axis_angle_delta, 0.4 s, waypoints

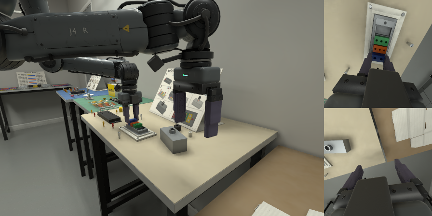R 268 -369 155, 0 0 -100, -14 -99 0, 94. L 318 38 53, 1 0 -100, -100 -1 -1, 35. Base. Camera 2 -600 280, 59 77 -25, 79 -61 -2

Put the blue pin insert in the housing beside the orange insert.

left position: 0.1 0.0 -0.7; gripper: 2.5
